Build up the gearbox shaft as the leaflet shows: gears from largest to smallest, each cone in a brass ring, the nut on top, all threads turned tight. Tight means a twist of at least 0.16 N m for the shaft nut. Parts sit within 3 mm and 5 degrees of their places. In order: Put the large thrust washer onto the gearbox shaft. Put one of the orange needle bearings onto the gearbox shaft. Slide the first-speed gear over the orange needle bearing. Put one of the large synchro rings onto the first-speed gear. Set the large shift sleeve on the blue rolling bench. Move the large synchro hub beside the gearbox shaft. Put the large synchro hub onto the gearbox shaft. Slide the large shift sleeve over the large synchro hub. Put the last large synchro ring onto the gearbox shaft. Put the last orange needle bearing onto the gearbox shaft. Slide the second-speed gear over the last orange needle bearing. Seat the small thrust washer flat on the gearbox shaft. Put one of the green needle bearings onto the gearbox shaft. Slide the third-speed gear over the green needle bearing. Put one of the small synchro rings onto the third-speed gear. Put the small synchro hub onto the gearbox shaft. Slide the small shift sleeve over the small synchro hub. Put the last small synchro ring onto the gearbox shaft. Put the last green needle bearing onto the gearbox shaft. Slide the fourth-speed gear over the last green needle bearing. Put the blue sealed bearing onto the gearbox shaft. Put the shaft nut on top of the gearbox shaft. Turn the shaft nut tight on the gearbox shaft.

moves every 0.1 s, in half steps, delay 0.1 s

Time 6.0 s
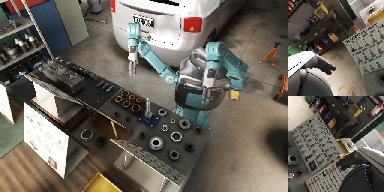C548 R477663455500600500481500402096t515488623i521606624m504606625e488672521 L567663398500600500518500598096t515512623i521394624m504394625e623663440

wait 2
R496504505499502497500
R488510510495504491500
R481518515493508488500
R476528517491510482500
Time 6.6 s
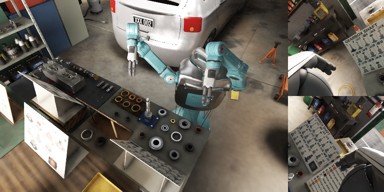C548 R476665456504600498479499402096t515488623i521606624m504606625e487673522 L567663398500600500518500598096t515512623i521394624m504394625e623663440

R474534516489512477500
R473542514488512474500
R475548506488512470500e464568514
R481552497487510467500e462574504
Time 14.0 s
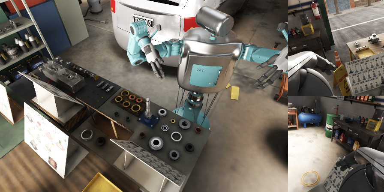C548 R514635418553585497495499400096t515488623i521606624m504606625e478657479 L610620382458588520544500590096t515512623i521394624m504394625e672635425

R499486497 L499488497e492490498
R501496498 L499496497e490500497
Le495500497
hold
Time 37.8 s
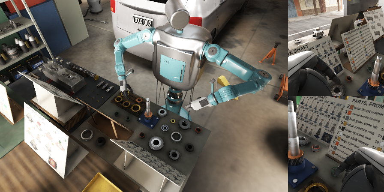C548 R461744473547586483466500406035t515513624i515581625m506544575e439696576 L557699405469580550585500553027t515483625i516424625m506457574e654668430

L558598504504506502500
L558598504504506502500
L558598504504506502500
L556598503504506502500
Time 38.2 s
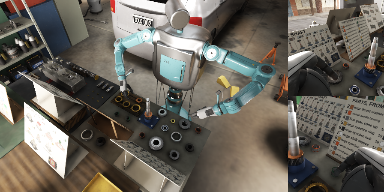C548 R461744473547586483467500406035t515513624i515581625m506544575e439696576 L569720406470578554587500549033t515486625i515420625m506456574e658665434

L556598503504506502500
L558598504504506502500
L558598504504506502500
L558596504504506502500
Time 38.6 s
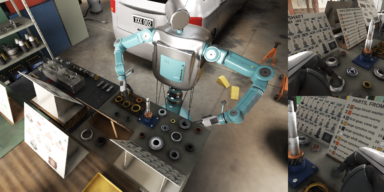C548 R461744473547586483467500406035t515513624i515581625m506544575e439696576 L579737407470577557589500546033t515486625i515420625m506456574e658667435

L555596505504504502500
L549586504502504501500
L540568504502504501500
L525542503
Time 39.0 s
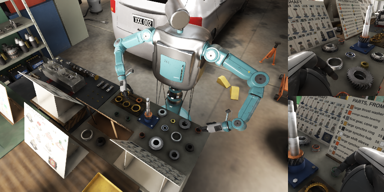C548 R461744473547586483467500406035t515513624i515581625m506544575e439696576 L590756408471575560590500544033t515486625i515420625m506456574e656677435

L511518501
hold
hold
Rt500499500i500501500 L496502500498500499500
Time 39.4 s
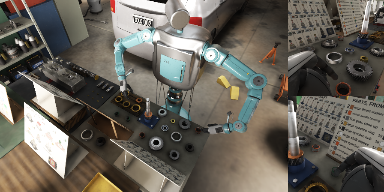C548 R461744473547586483467500406035t515513624i515581625m506544575e439696576 L592760408471574560590500543033t515486625i515420625m506456574e655681435

Rt500494500i500506500 L481512506489500495500
Rt500490500i500510500 L465524512478502489500
L460532514475502488500
L462536510477500489500
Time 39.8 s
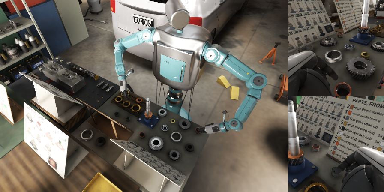C548 R461744473547586483467500406046t515506625i515589625m506544575e439696576 L588763409475581553591500542033t515486625i515420625m506456574e656681435

L475540506484498492500
L489538504e488520497
L499526502
hold
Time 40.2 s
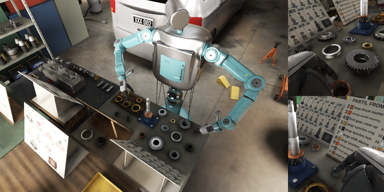C548 R461744473547586483467500406050t515502624i515591625m506544575e439696576 L583771410479587545590500543033t515486625i515420625m506456574e654684435

L500502500
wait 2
Lt500494500i500505500
L500498500
Lt500494500i500505500
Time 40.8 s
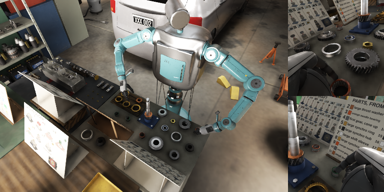C548 R461744473547586483467500406050t515502624i515591625m506544575e439696576 L584772410479587545590500543031t515485625i515421625m506456574e654685435

Lt500495500i500505500
Lt500495500i500505500
Lt500495500i500505500
Lt500495499i500505499
